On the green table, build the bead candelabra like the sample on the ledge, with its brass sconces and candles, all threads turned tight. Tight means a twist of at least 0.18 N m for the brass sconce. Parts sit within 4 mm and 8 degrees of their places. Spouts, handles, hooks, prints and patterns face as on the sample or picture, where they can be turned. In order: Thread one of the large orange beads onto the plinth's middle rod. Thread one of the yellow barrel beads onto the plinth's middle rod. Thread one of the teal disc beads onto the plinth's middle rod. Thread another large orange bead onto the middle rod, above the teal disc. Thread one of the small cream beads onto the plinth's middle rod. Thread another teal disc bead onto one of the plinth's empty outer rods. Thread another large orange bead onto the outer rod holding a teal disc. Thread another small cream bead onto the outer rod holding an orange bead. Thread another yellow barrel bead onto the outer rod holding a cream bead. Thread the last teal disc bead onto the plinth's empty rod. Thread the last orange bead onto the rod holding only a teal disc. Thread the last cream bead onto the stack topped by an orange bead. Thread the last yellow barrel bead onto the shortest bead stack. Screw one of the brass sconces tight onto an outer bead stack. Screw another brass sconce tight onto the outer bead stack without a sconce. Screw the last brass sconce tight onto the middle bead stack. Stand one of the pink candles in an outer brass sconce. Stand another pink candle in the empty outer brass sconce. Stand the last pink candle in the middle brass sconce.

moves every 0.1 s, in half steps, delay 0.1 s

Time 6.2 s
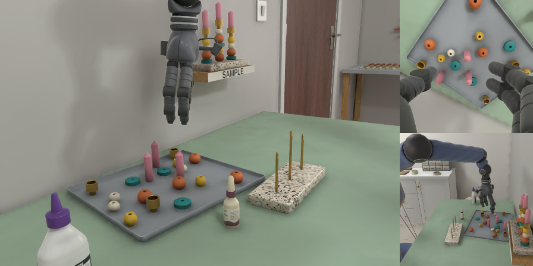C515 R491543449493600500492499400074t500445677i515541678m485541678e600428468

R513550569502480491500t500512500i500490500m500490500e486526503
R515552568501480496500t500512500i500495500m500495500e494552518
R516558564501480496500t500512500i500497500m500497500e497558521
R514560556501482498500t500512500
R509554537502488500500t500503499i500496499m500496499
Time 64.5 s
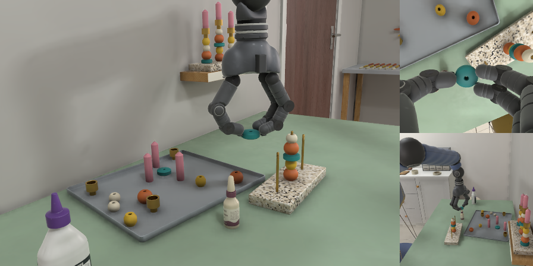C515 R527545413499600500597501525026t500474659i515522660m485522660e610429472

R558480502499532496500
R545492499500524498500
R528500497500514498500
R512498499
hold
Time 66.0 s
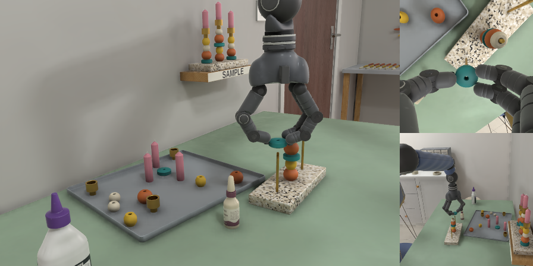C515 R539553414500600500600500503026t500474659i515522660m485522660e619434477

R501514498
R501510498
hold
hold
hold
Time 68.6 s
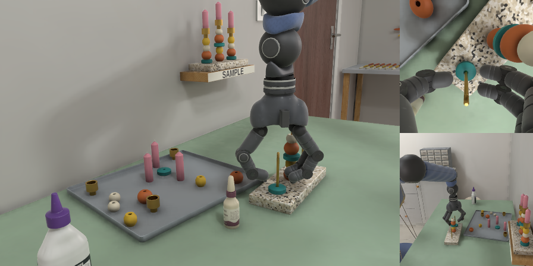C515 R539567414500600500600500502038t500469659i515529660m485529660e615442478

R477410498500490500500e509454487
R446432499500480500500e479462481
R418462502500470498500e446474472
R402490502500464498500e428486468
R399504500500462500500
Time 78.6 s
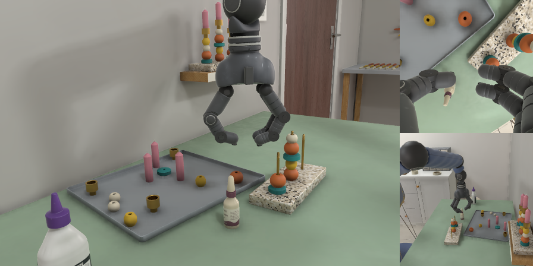C515 R520551414501600500600500503030t500473659i515526661m485525660e605432471

R394518504e419514464
R394522504e421518464
R398526505e421526462
R398528505e422526460
R398532505e421530456
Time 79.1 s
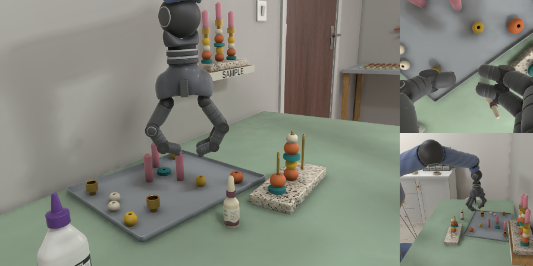C515 R489558416501600499600499503030t500473659i515526661m485525660e579436458

R398536505e422532453
R400538504
R402540504
R408540504
R431538503
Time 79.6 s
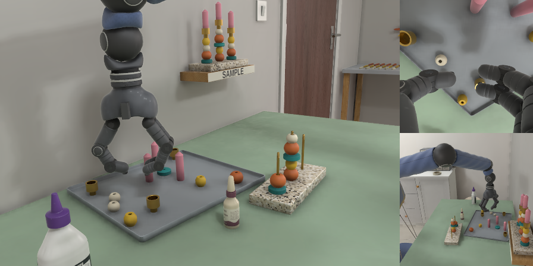C515 R461568417501600499600499503030t500473659i515526661m485525660e558445444

R455532501
R480518501
hold
hold
hold
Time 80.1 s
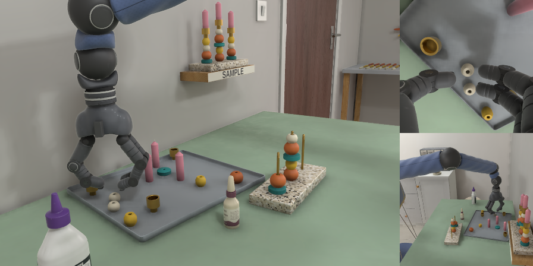C515 R452574418501600500600499503030t500473659i515526661m485525660e553449441

R500512500
R498526500
R500532500
R501530498
R503520497
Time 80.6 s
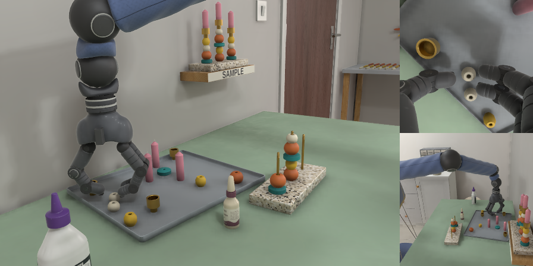C515 R452579418500600500600500503030t500473659i515526661m485525660e552453441

R501510498
hold
hold
hold
Rt500505500i500495500m500495500
hold
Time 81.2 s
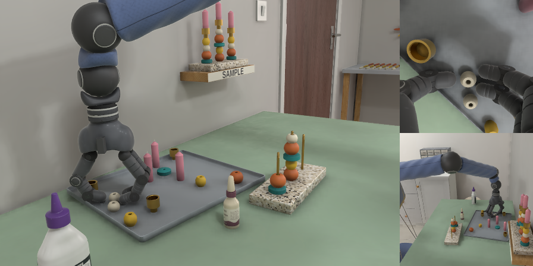C515 R452582418500600500600500503030t500473659i515526661m485525660e552454441

Rt500505500i500494500m500495500
Rt500503500i500494500m500495500
Rt500502500i500494500m500495500
Rt500502500i500494500m500495500
Rt500503500i500494500m500495500
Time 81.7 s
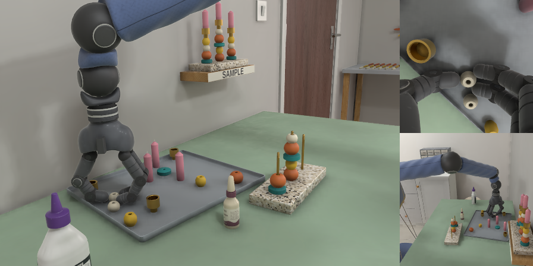C515 R452582418500600500600500503017t500479659i515518661m485519660e552454441

Rt500500499i500499499m500499499
Rt500501498i500499498m500499498
Rt500502498
R501496498t500503499i500498499m500497499
R501488498
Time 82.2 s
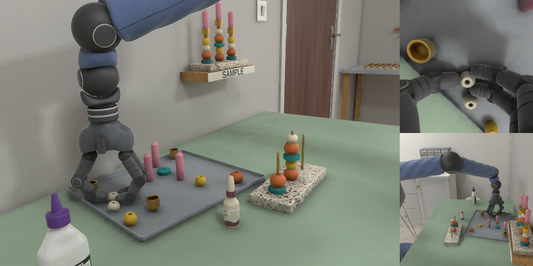C515 R452582418500600500600500503014t500479658i515516660m485517659e552454441

R503476497
R514452499e511472503
R531430499
R557422496
R577430493
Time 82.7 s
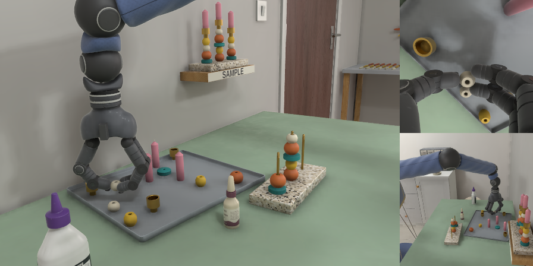C515 R455573418500600500600500503014t500480659i515516660m485516660e556447443

R591440494
R597448492
R601456491e571470544
R603460493e572472542
R605464492e575480543
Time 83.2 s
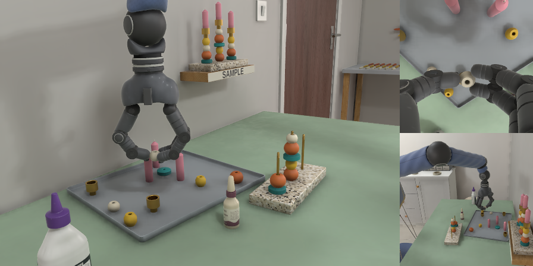C515 R479558417499600500600501503014t500480659i515516660m485516660e575436456

R605468492e574486541
R605472492e576488539
R609474491
R609476491
R607478492
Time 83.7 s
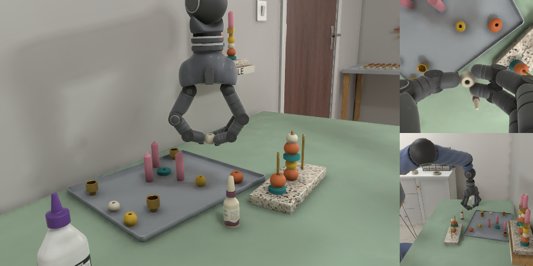C515 R511549415499600500600501503014t500480659i515516660m485516660e602431470

R607484490e578500530
R601490491e575500527
R582498492
R556506494
R530506497
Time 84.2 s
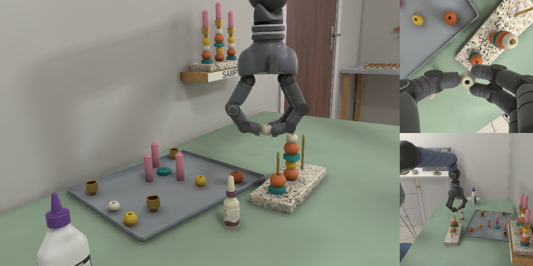C515 R534547414499600500600501503014t500480659i515516660m485516660e618431476

R510502498
hold
hold
R503514497
R503532497
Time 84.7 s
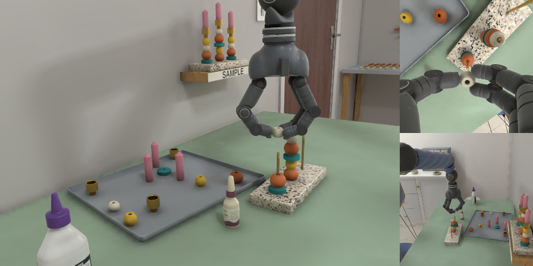C515 R538548414500600500600500503014t500480659i515516660m485516660e620432477

R503536497
R501528498
R501518498
R501510498
R501504498
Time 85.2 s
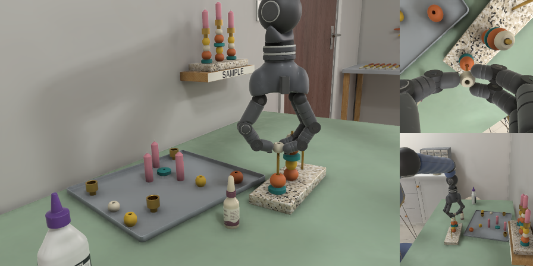C515 R538556413500600500600500503014t500480659i515516660m485516660e618437478

hold
hold
R501518498e496508501
R501536498
R500540498
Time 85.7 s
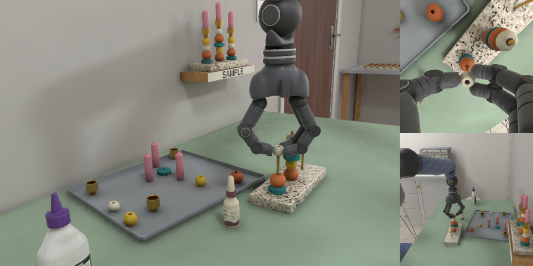C515 R539560413500600500600500503014t500480659i515516660m485516660e616439478

R502534500500502500500
R501522498
R501512498
R501504498
hold
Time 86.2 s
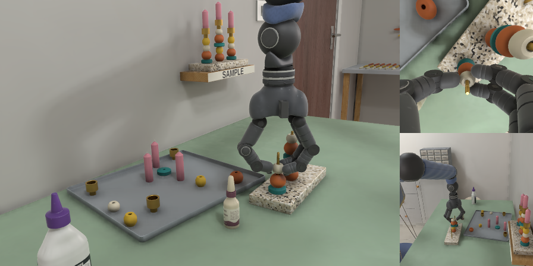C515 R539567413500600500600500502014t500480659i515516660m485516660e615442478

hold
R500498498t500502499m500499500
R500500498t500501500i500499500
Rt500499500i500501500m500501500
R501494498t500498500i500502500m500502500
